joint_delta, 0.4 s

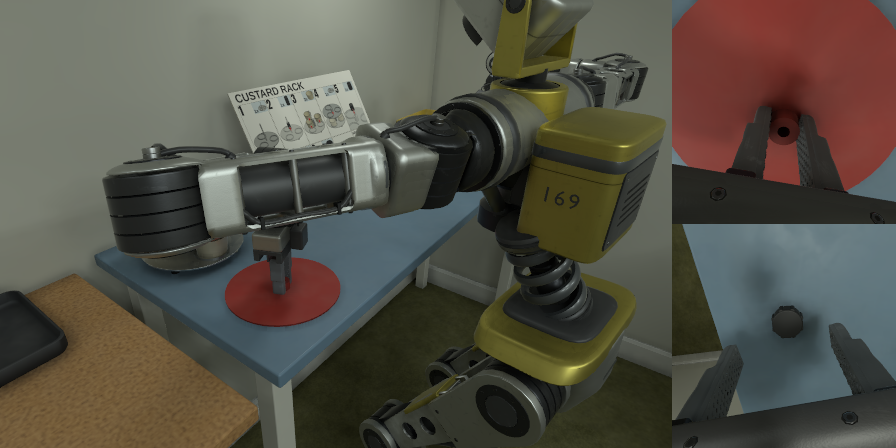R joints 84 91 -81 96 -90 93 -99, 352 -517 87, -1 0 -100, 97 24 -1, 73. L joints 103 78 -118 138 -100 78 -86, 285 275 16, 0 0 -100, 55 -84 0, 23. Torso joints 349. Base. Camera -244 647 463, 64 -61 -46, -69 -72 0

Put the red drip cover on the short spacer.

L561514566510598578484477 B500500500
